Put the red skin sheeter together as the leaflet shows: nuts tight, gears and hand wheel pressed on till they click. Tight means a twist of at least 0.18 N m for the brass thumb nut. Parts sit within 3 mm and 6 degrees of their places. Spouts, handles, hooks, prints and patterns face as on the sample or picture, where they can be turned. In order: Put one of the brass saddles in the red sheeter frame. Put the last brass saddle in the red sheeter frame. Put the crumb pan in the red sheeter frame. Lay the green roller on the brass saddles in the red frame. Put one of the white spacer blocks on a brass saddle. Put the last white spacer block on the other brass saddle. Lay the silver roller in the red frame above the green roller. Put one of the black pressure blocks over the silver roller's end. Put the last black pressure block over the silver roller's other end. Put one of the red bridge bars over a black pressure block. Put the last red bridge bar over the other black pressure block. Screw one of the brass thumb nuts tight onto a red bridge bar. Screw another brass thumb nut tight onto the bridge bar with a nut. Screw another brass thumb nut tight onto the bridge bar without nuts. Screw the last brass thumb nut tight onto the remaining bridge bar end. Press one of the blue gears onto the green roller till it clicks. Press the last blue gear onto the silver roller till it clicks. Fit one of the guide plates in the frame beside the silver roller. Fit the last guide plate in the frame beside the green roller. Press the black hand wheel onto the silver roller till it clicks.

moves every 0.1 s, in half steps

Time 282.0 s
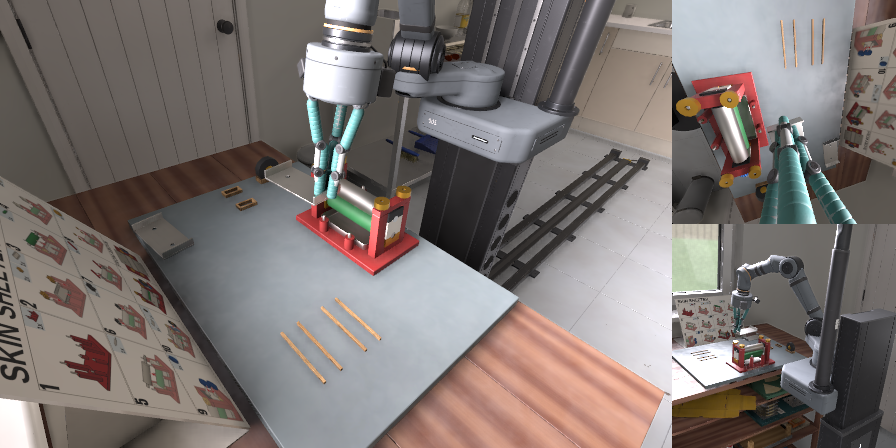C536 R499573376489599489479487403007e528484435

R591492554504506498500
R591500554502506498500
R591500554502506498500
R586500553502506498500
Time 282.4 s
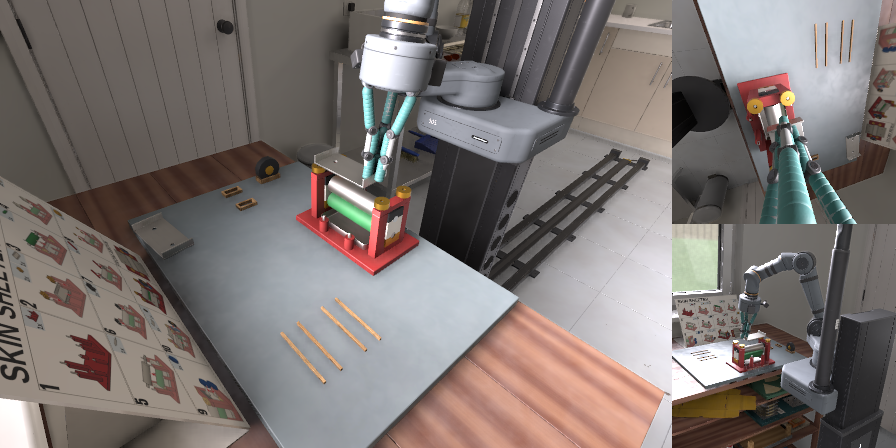C536 R519572388489599490474487404007e538477447

R580502545502506498500
R560506533502504498500
R538512520
R519532510502502498500
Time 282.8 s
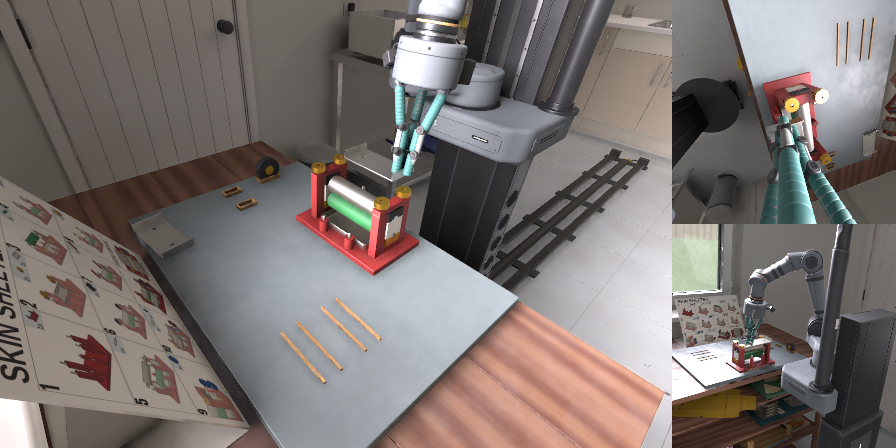C536 R530574395490599490472488405007e542475455

R506548501
R500542498
R500526500
R500512502
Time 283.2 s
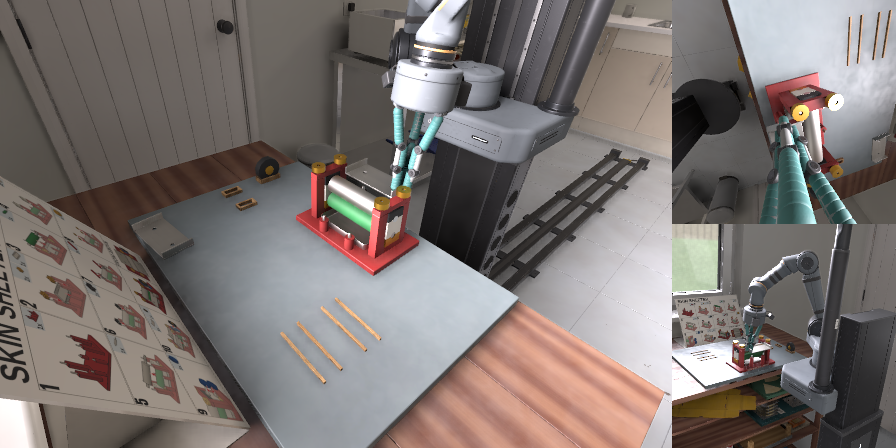C536 R530583395490599491471488405007e542476451

hold
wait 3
R502500498
hold
hold
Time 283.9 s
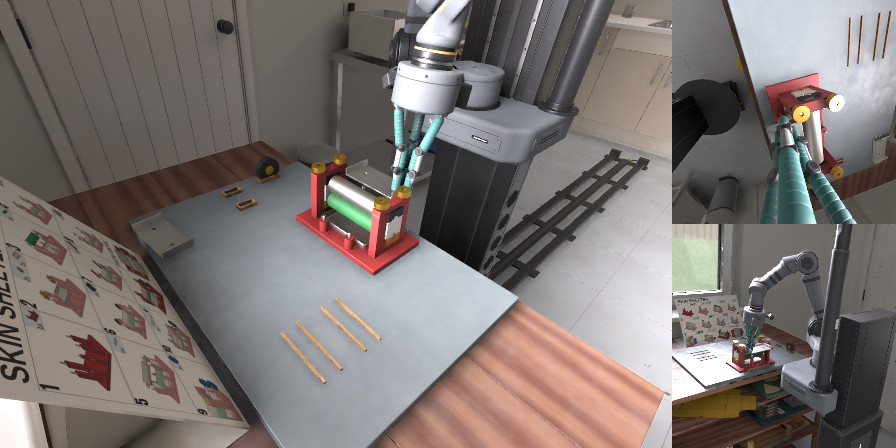C536 R530583395490599491471488405007e542476450

R500498500
hold
hold
R498502500502500502500
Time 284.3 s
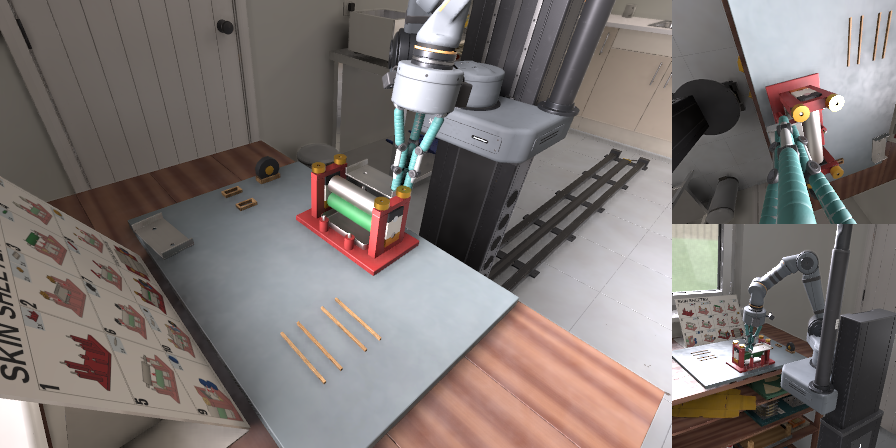C536 R530583395490599491471488405007e542476450

R498504500
R498504498502500502500
R498504500502500502500
hold
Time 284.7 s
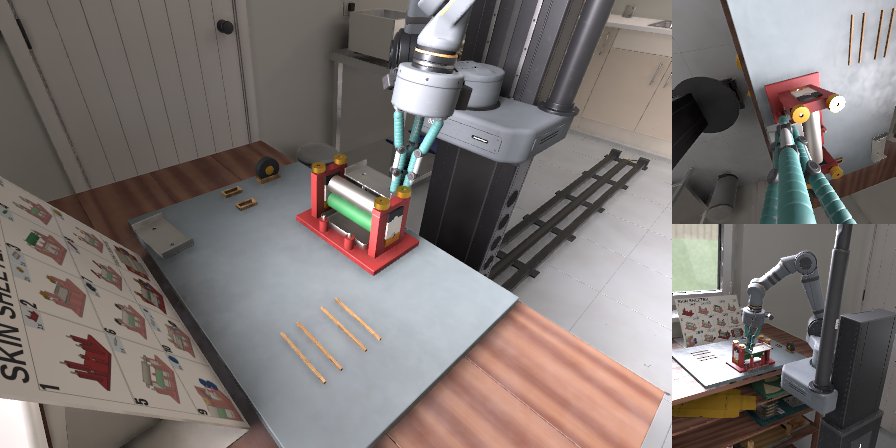C536 R530583395489599493471490405007e542476449

R500504500
R500512500
R500520500
R500524500
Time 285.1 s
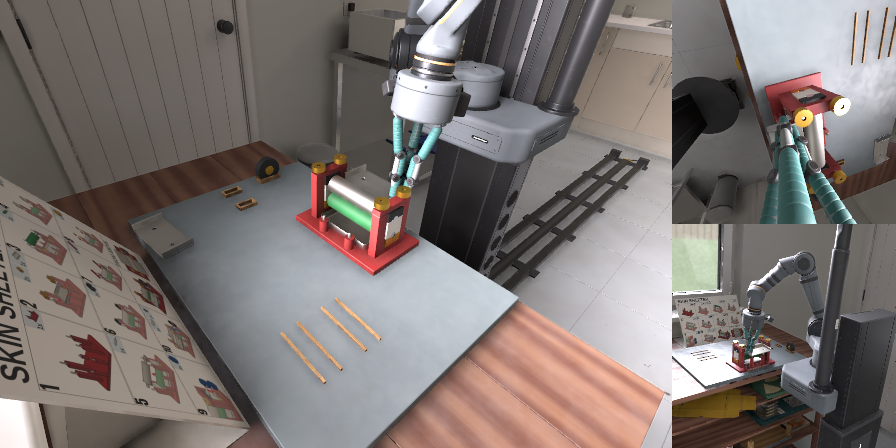C536 R530587395489599493471490405007e542477447

R500522502
R500518502
R500512500
R500510500
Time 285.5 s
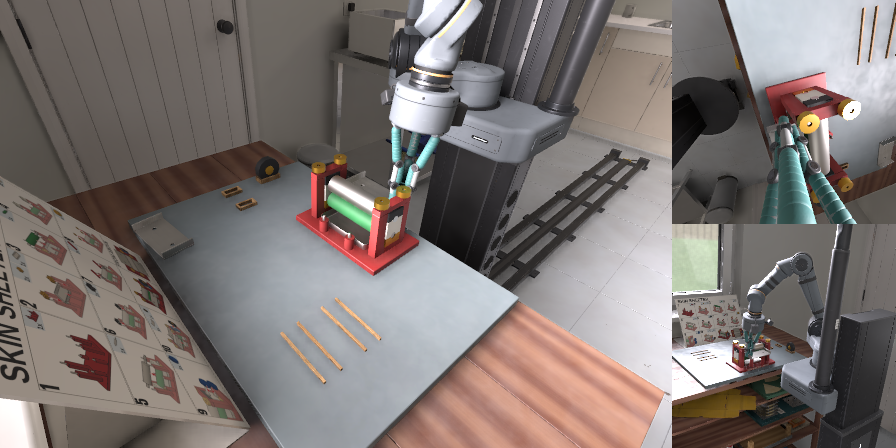C536 R530590395489599493471490405007e542478445

R500508498
R500508500
R500508500
hold
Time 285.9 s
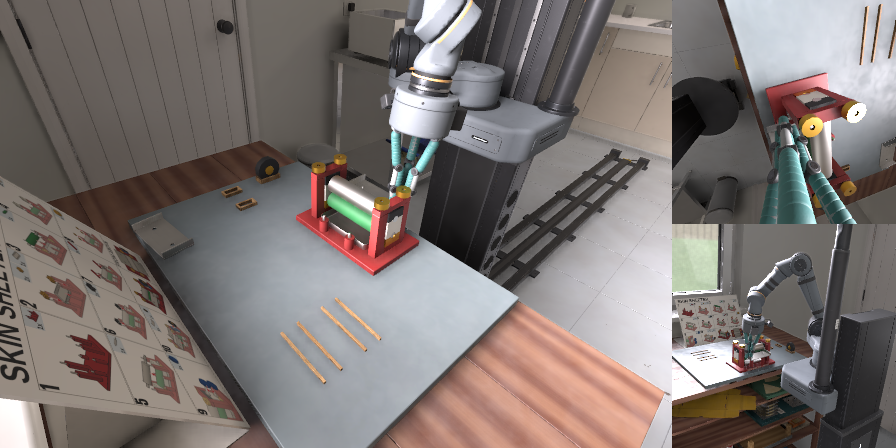C536 R530592395489599492471489405007e542478444

hold
R500502500500500500511
hold
hold
hold
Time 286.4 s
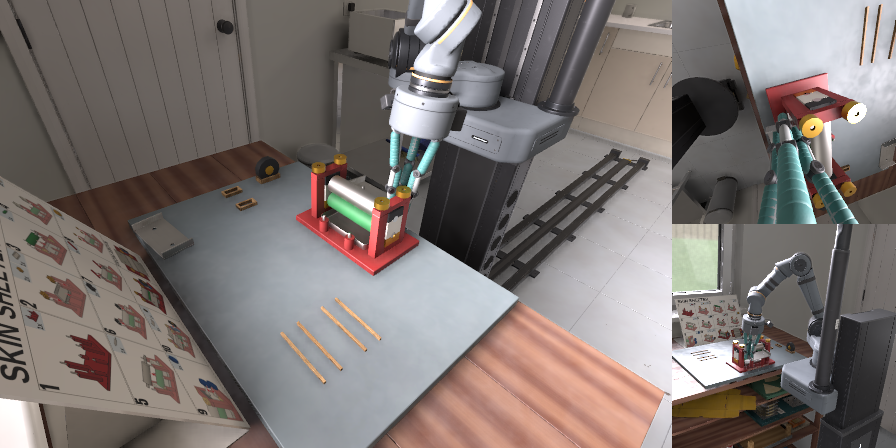C536 R530592395489599492471489405019e542478443

hold
hold
hold
R500492500
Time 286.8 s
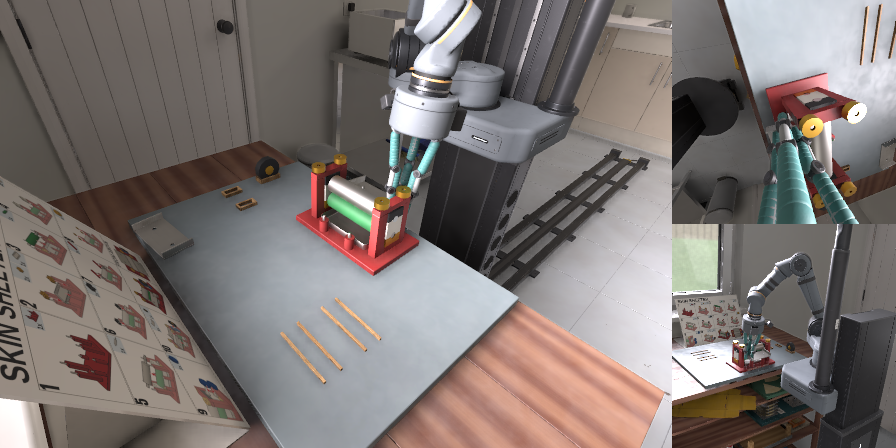C536 R530592395489599493471490405019e542478443

R500480500
R500458500
R500438500
R500430500
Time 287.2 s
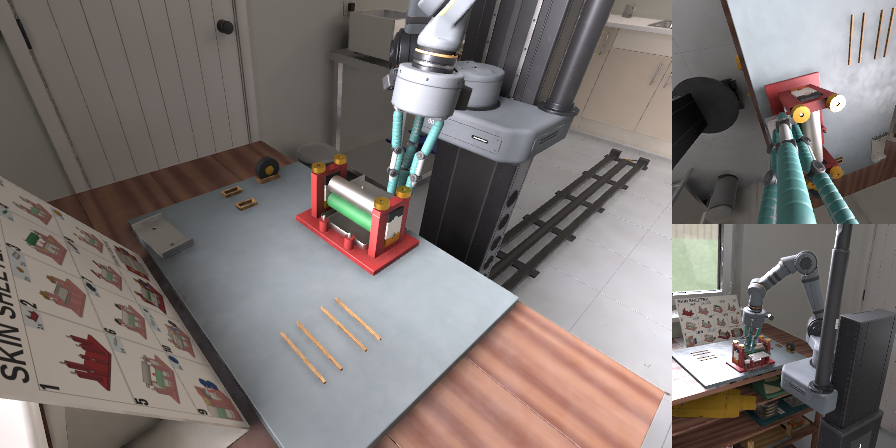C536 R530581395489599492471489405019e542476449

R496436498502500500504
R481458496
R463480494500498502500
R435494491498498502500
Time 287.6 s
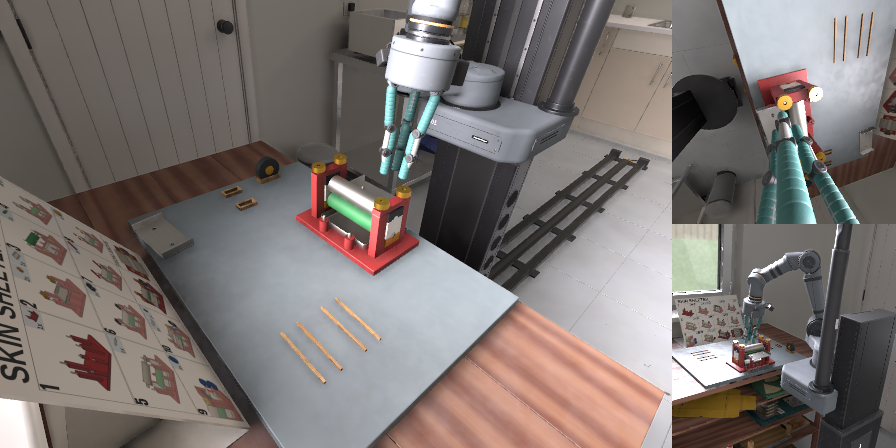C536 R524573394488599492472489405022e542475453

R414500488498498502500
R402504485498498502500
R399506483496496502500
R398512485
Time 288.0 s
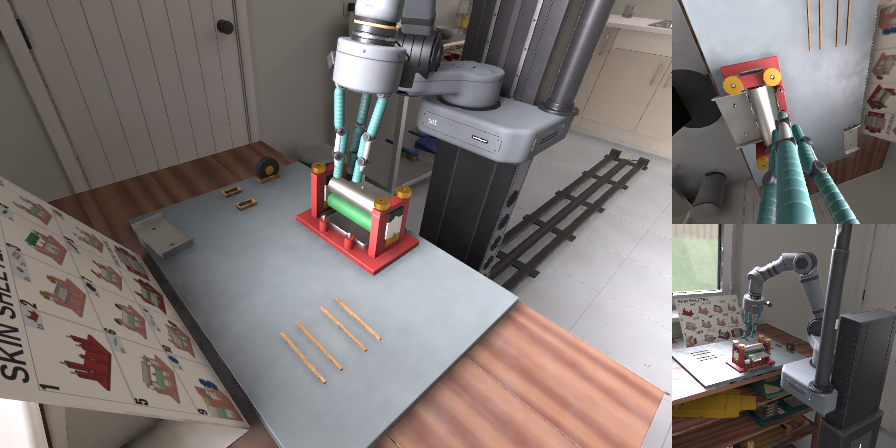C536 R503575391488599490474488404023e534478448

R398518485496498504500
R398528485496498504500
R400534485496496504500
R399538483
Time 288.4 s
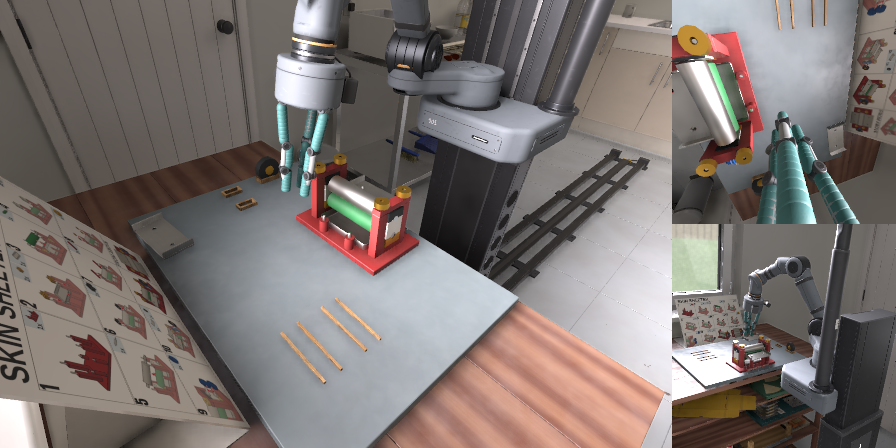C536 R481581388487599489477486404023e523484442

R401540483496498502500
R401540483494498505500
R402540485494498505500
R404540485496496504500
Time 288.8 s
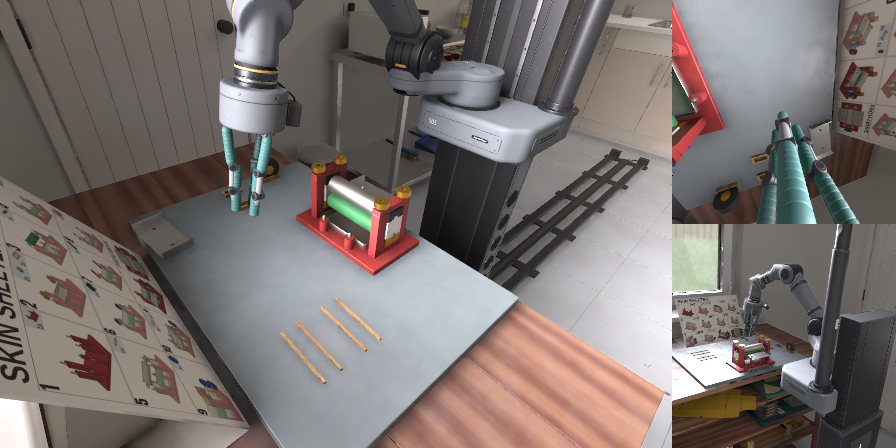C536 R460590385486598486478484404023e509494435

R403540483496496504500
R401538481
R401534483496498504500
R410526484496498504500
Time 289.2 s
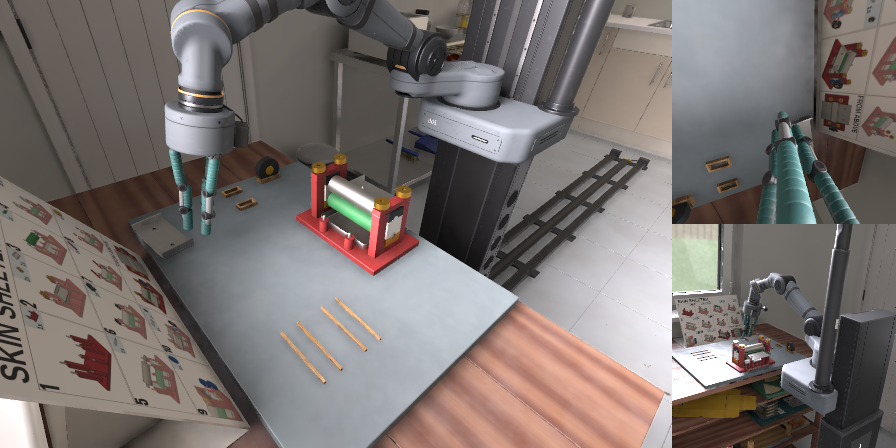C536 R439598381485598484481482404023e496510429

R426518486496498504500
R452510489
R477504495
R492500497498500502500
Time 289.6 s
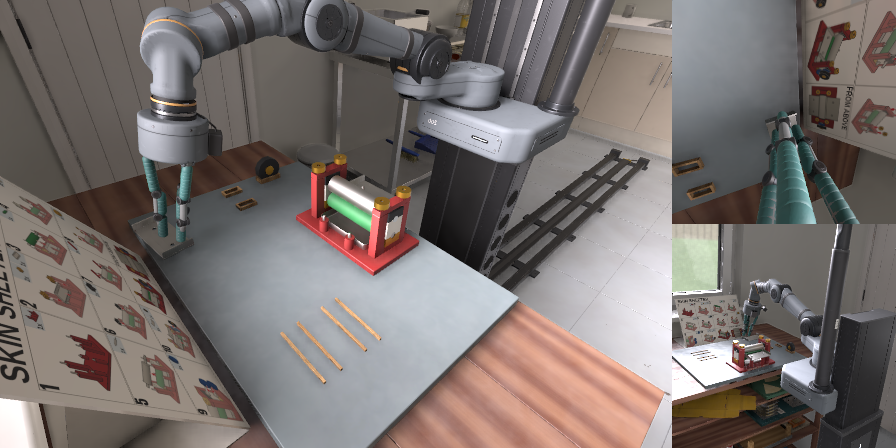C536 R430600380484597483482480404023e490522426

hold
hold
hold
hold
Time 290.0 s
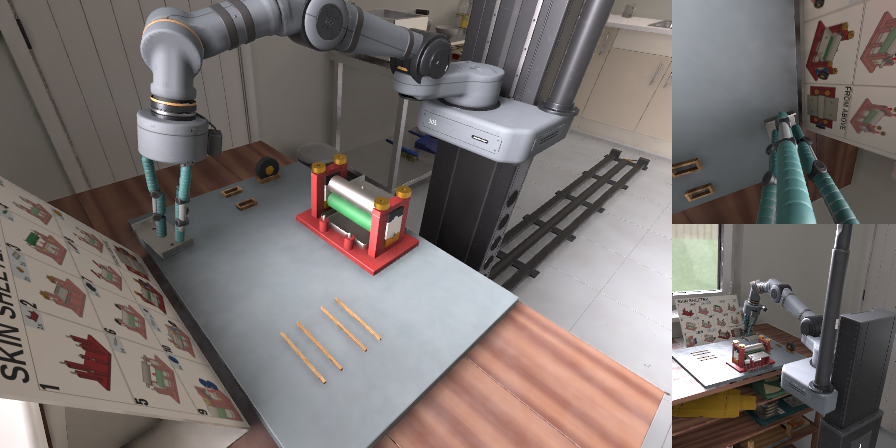C536 R430600380484597483482480404023e490522426

R500504498
R500512498
R500524498500502498500
R500532498
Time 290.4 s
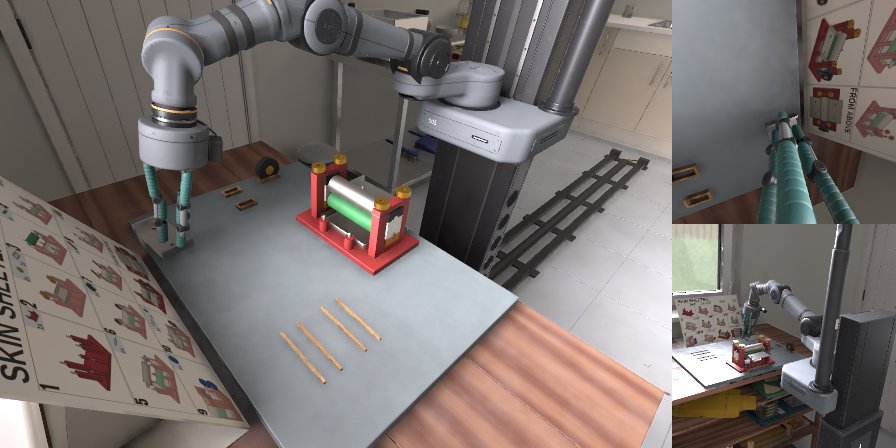C536 R430603379485597483481480404023e490524426

R498526500
R500516500500500502477
R500508500
hold
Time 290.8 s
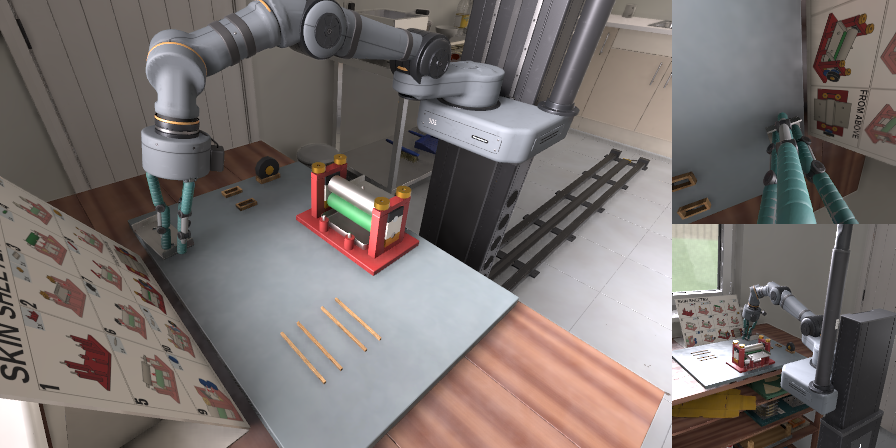C536 R430607379484597483481480404015e489525425

hold
hold
hold
hold
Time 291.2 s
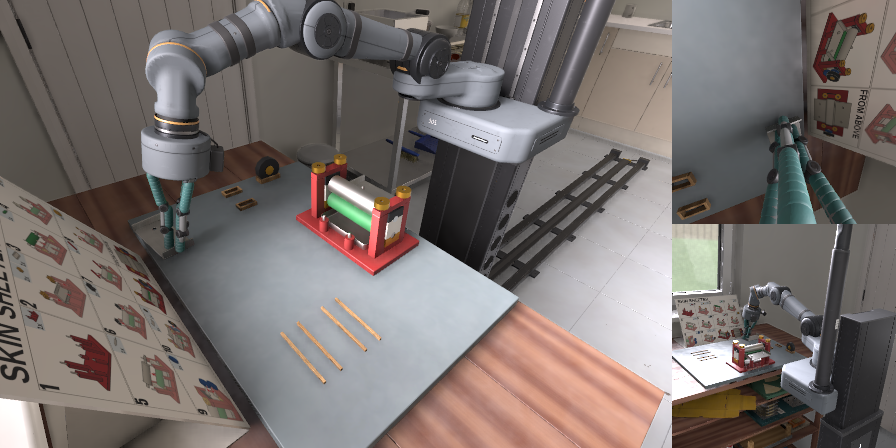C536 R430607379484597483481480404008e489525425

hold
R500494500
R500484500500502500500
R506464501500510498500
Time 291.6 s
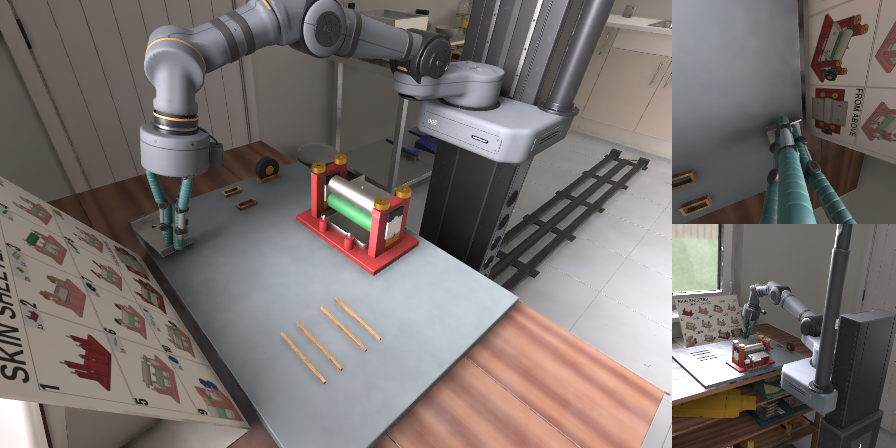C536 R430604379484597483479480404007e490524426

R514446502499520494500
R529432507499538488500
R540426512498556484500
R548424515500566484500
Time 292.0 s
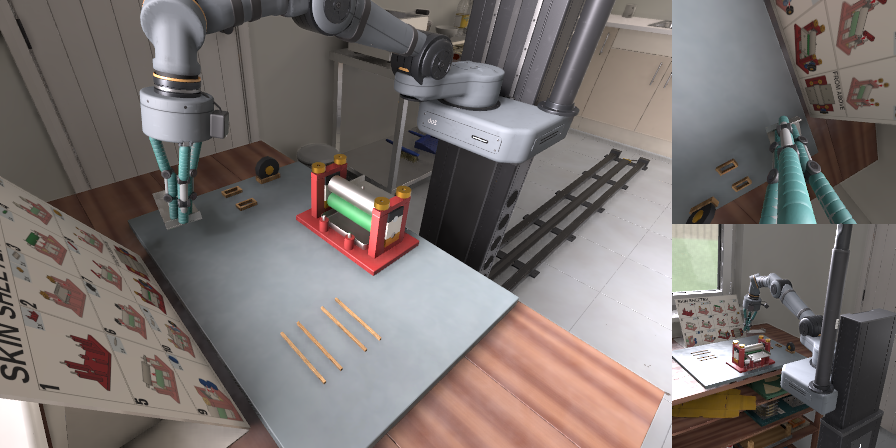C536 R436589381487598486448481417007e493516426

R552426516500570482500
R552428514502574482500
R550434514502574484500
R552452514504574485500
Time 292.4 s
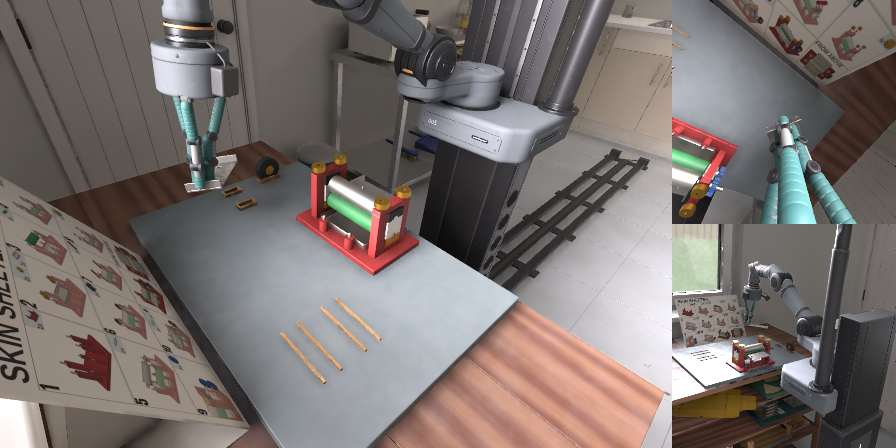C536 R447574384493599492411490456007e499506425

R552470516504574485500
R552486516506574485500
R550496516507574487500e518480502
R550502514509574489500e521480504
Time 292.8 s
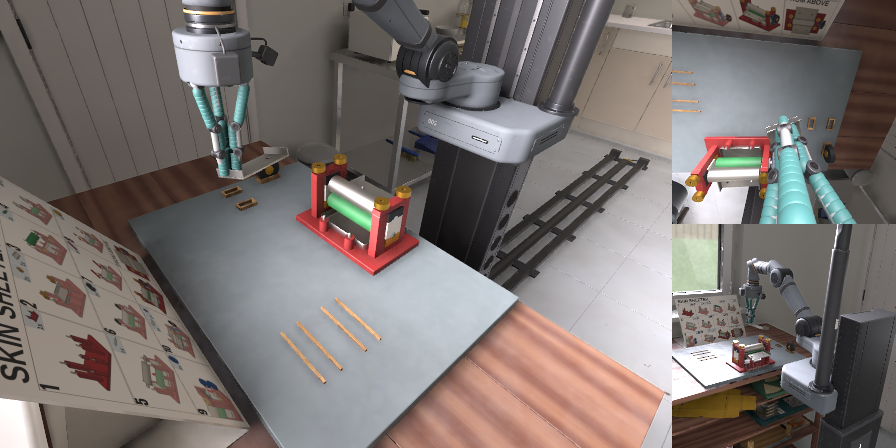C536 R458572387499600498401500511007e504500425

R550502516509574491500e522478502
R550500514509574493500
R550500512511574493500
R550500514511574493500
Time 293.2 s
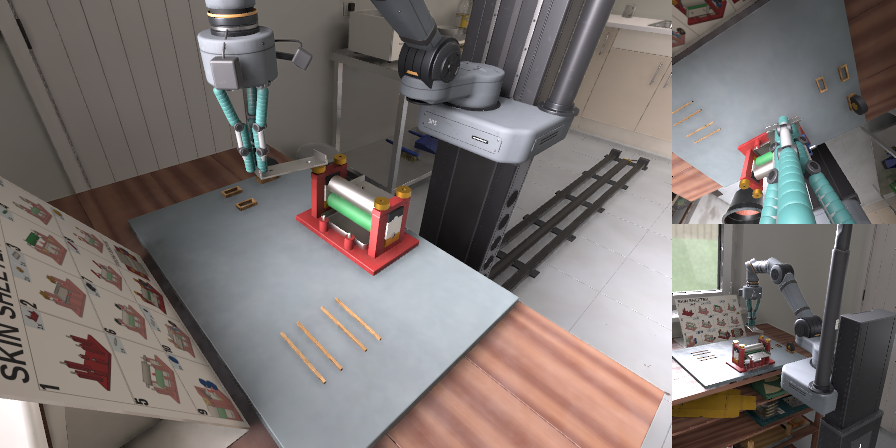C536 R469572390505600504422502562007e509495425

R550500514513572494500
R550498514514572496500
R550500512516574496500
R550500514516574498500
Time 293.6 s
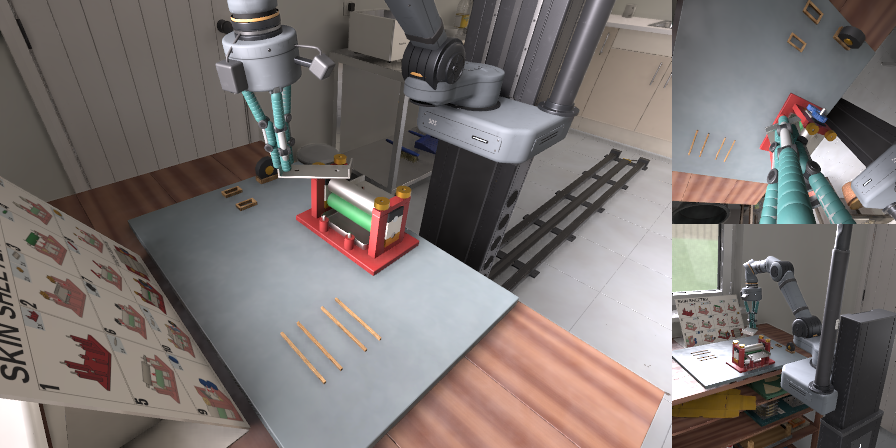C536 R479572393512599510466494594007e514492425

R550500514518572500500
R550498514518570500500
R544500513518566500500
R533506510514552500500
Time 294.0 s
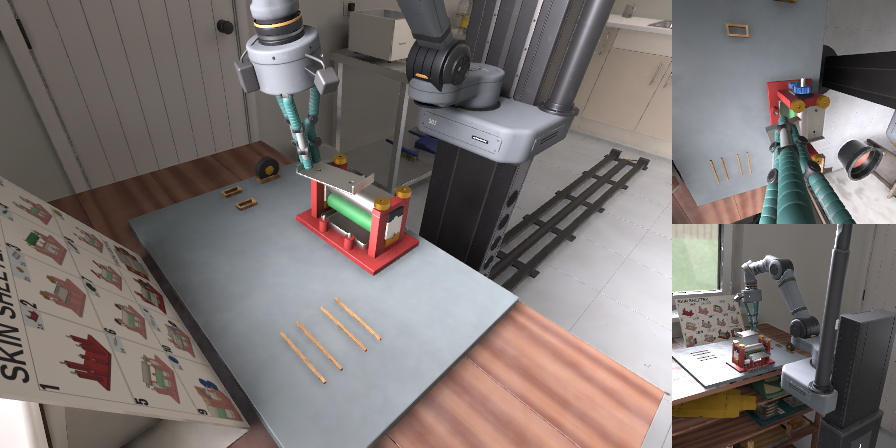C536 R489572396517597516516482597007e519489424

R523516507510534501500
R512534503506518501500
R504550500
R500542500
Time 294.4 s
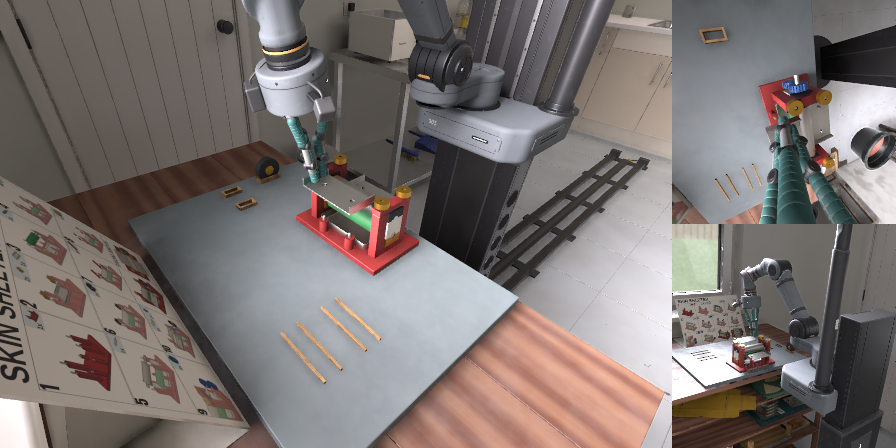C536 R492580397519597518527477594007e520489422

R500526500498500500500
R500510500
hold
hold
R500500502
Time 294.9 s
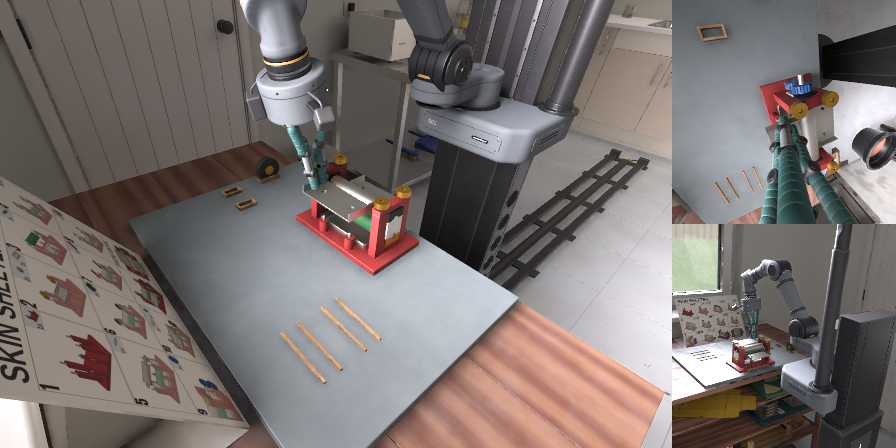C536 R492582397518597517527478594007e519490422

R500502502498500498500
R500504502
hold
R502502500498500500500
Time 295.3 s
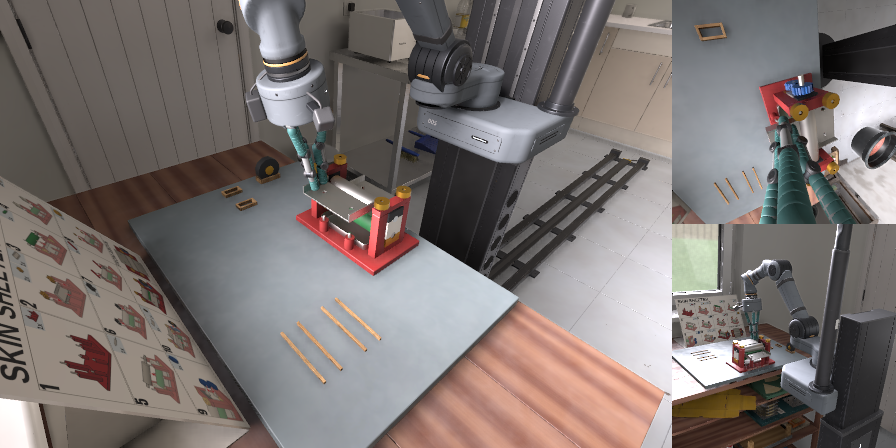C536 R492583397519597516527479594007e519490422

R502502500
R500506500
R500512500
R500524500
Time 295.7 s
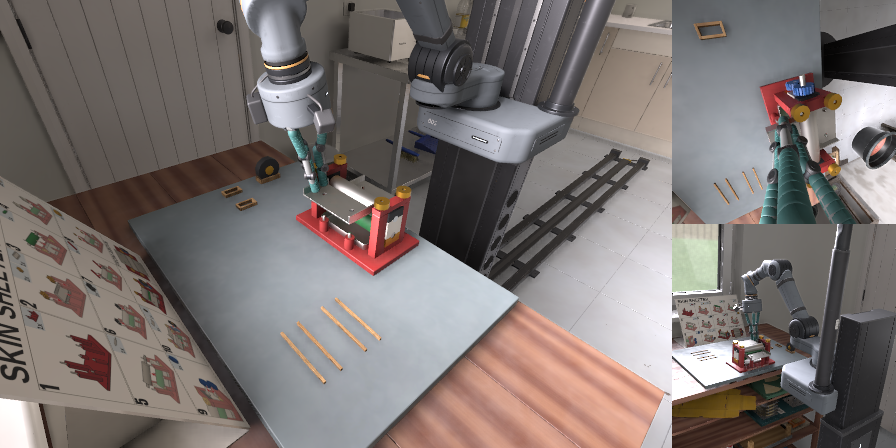C536 R492584397519597515527480594007e519490422

R500534500
R500540500
R500540500
R498528500
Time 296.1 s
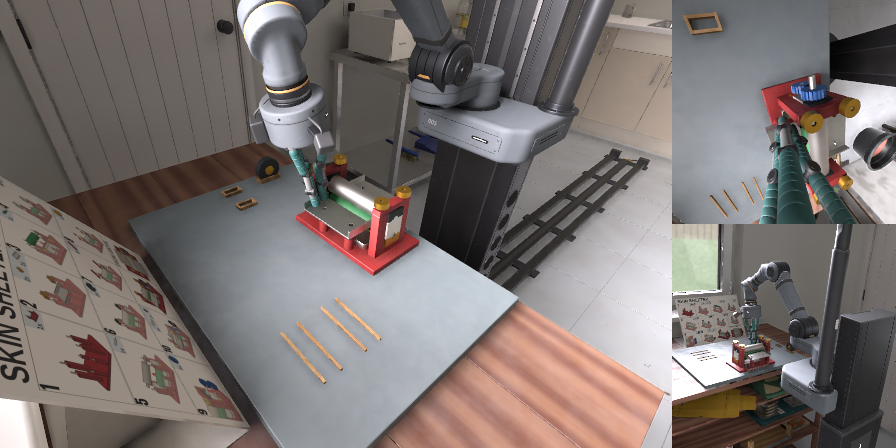C536 R492593397519597516527480594007e517492420

R500514500
R500510500
R500510500
R500510500
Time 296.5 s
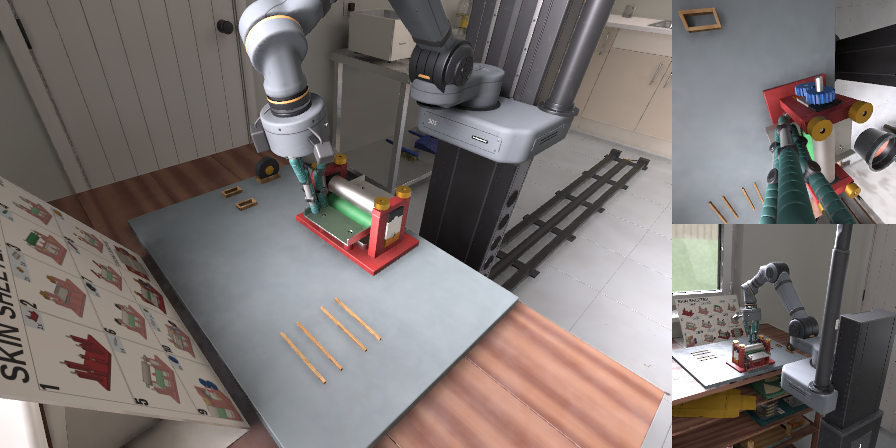C536 R492596397519597515527480594007e516493419

R500508500
R500508500
R500508500
hold
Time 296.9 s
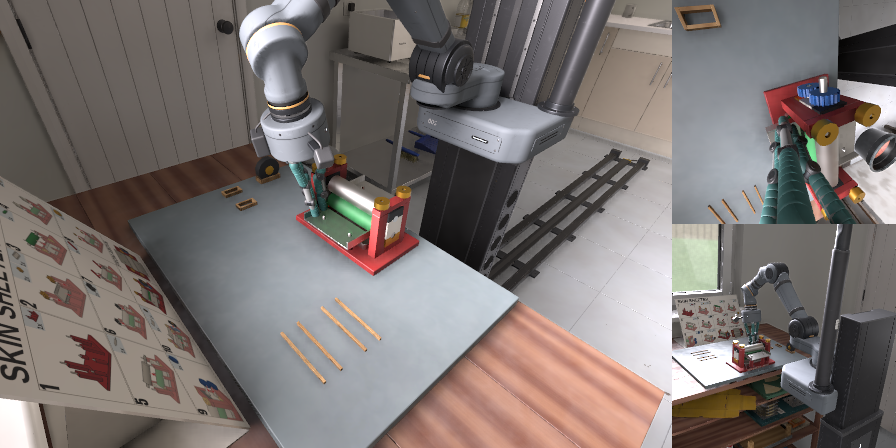C536 R492597397519597515527480594007e516494419

hold
R500502500500500500511
hold
hold
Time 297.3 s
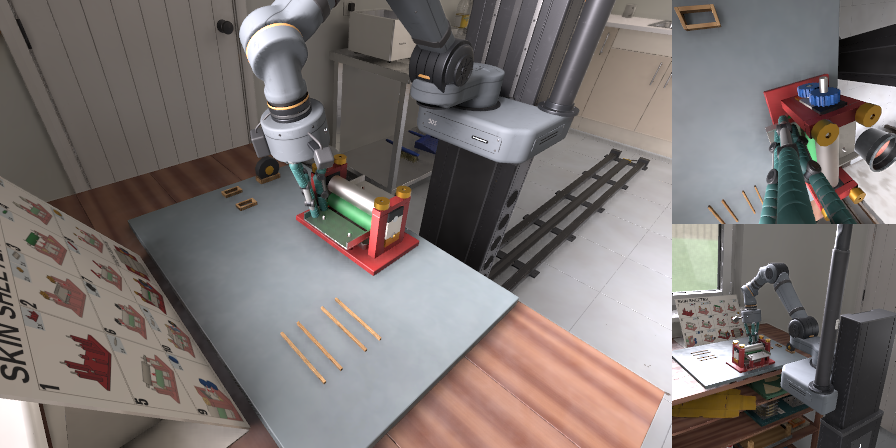C536 R492598397519597515527480594012e516494419

hold
hold
hold
hold
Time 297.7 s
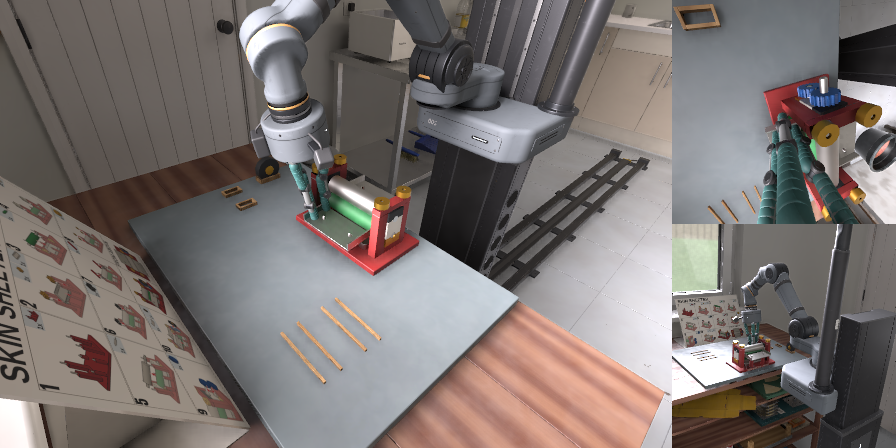C536 R492598397519597515527480594019e516494419

R500492500
R500482500
R500462500
R500440500
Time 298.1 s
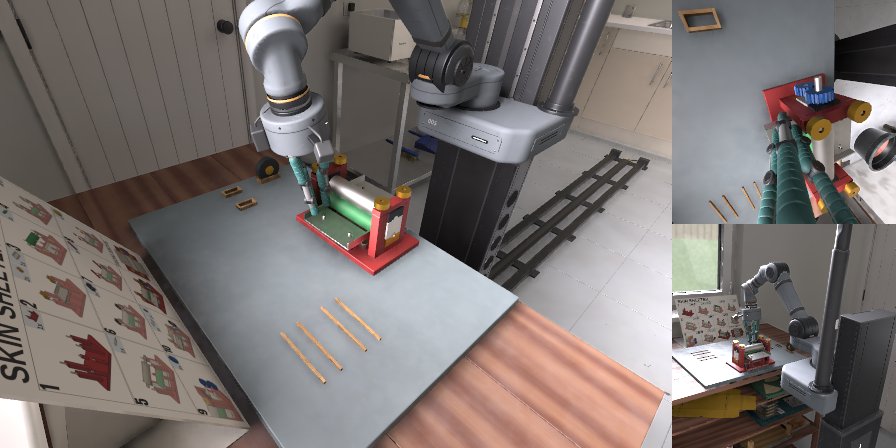C536 R492593397519597515527480594019e517492420

R500426500
R500424502
R500434502
R498448504500502498540
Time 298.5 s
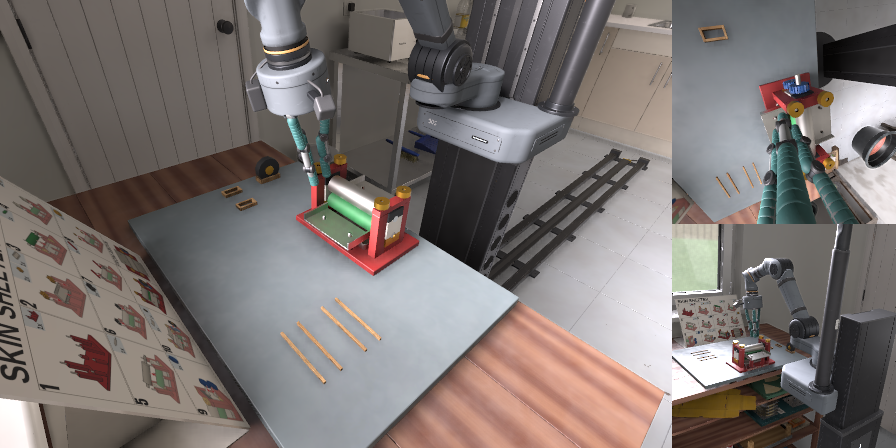C536 R492578397518597515528481594019e520488424

R492470515500510500540
R481490530500522504540
R468502552499536506540
R458506569497546506540
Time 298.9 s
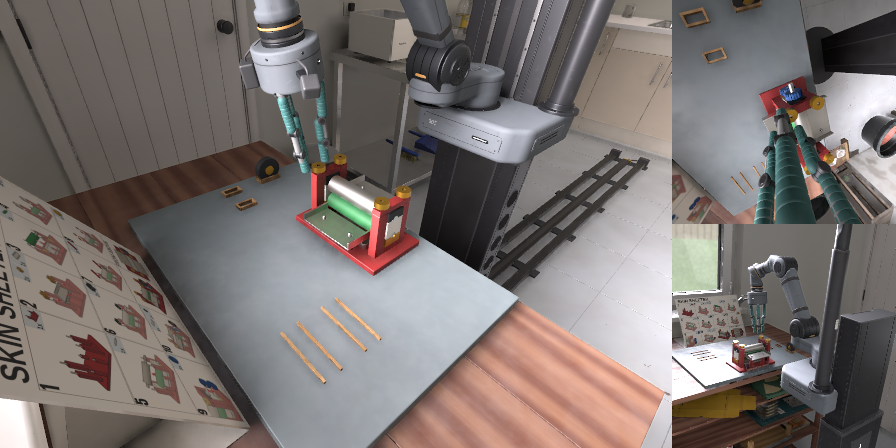C536 R488574404518598511543482589038e520485430

R451514580495552507540
R449524582495556507535
R451534580494556505500
R450540578494554505500
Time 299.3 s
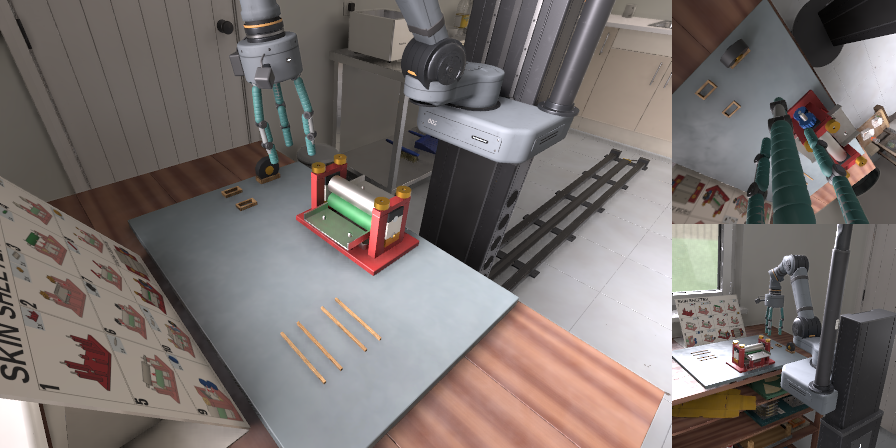C536 R477579421516599500575488565073e516483442

R451542580494554503500
R452540578494552501500
R458534569494546501500
R464526556496538500500
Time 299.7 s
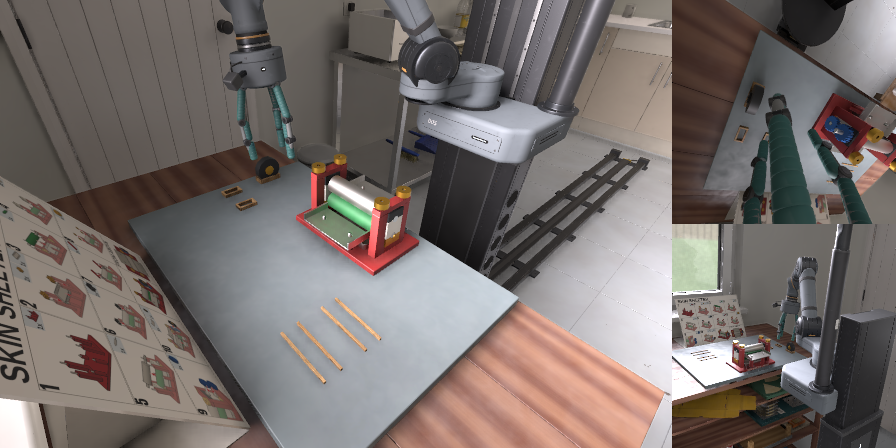C536 R467588438514599489594490531081e508485453

R478516537498524500500
R488508517498512500500
hold
hold
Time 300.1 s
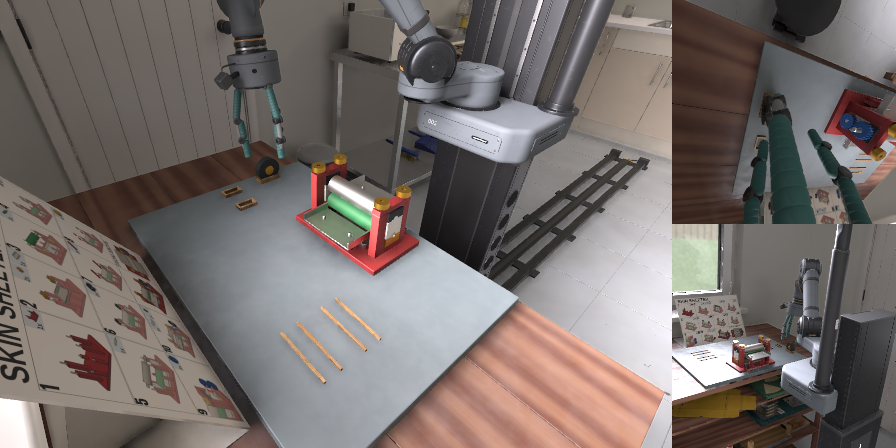C536 R464590443513598486598490519081e505487457

hold
R502504500502500502500
R502512500502498502500
R500524500
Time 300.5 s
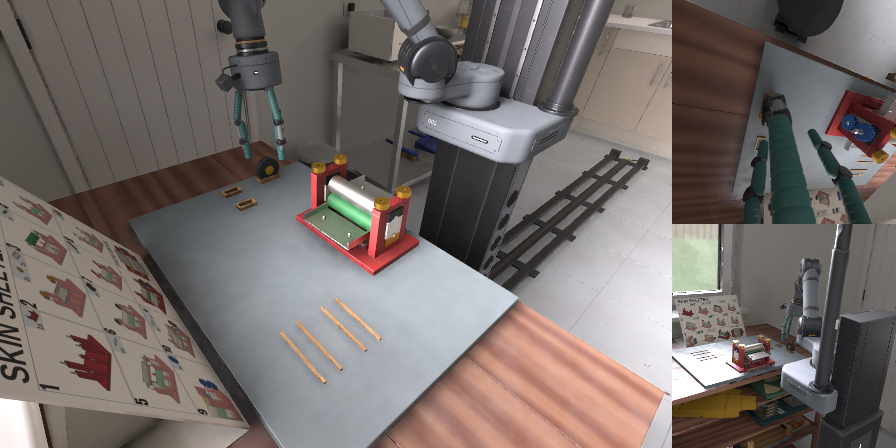C536 R464591443512598487598491520081e505487457

R500536500
R500542500
R500540500
R500528500
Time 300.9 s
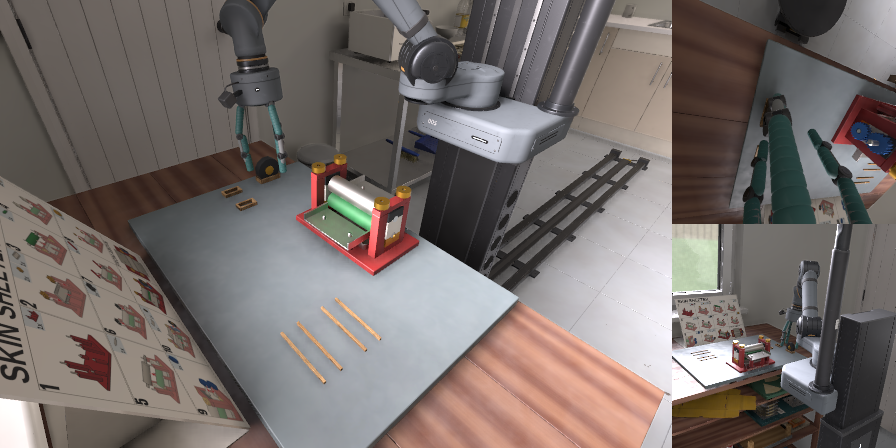C536 R464600443512598487597491520081e501490456

R500516500500500502472
R500506500
R500502500
R500502500
